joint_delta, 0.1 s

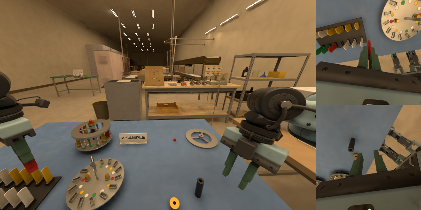R joints 135 57 -83 117 -62 94 -56, 413 -217 155, -12 24 -96, -87 -49 -1, 28. L joints 149 63 -95 102 -73 106 17, 474 361 189, 0 0 -100, -42 -91 0, 5. Torso joints 342. Base. Camera 228 -4 433, 94 -4 -35, -5 -100 0

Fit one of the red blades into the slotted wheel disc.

R499500500500500499500500 L496427520490528493475495
